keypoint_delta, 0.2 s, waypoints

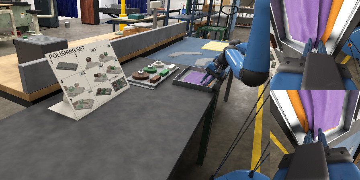R 524 457 1316, -41 88 24, -77 -47 44, 22. L 421 458 1138, -40 88 23, 76 47 -44, 22. Base. Camera 487, 1 41 91, 100 -2 0

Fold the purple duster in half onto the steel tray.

R500490500500499500500500500 L500489500 B500500500
